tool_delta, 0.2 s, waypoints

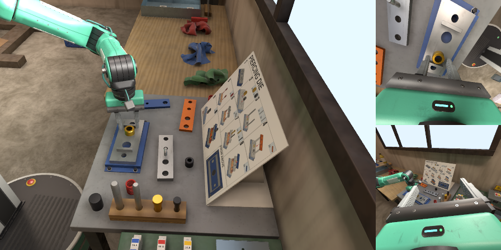R -311 260 237, 83 15 53, 55 -11 -83, 110. L -164 603 625, 1 100 -4, -98 0 -18, 43. Camera 671, 4 69 72, 100 -5 0

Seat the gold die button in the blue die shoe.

R500500500500500500500 L501500499500495500470
